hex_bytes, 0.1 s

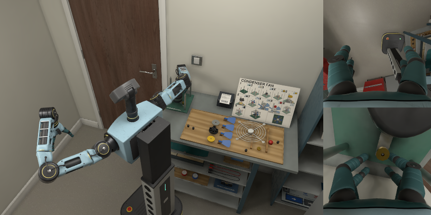R 121 1413 1707, 2 100 -4, -100 3 9, 40, tips 19 -26 131, 19 30 132, -19 26 131, -19 -26 131. L -625 1143 955, 0 100 0, 64 0 77, 112, tips 19 66 131, 19 -66 131, -19 -66 131, -19 66 131. Base. Camera 1457, -2 69 73, 100 4 0

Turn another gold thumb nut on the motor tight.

8138798067C581B801B168008008008007ED7FB8008008008008008007FF8087FE800800800000800800800800800800800800800800800800800800800
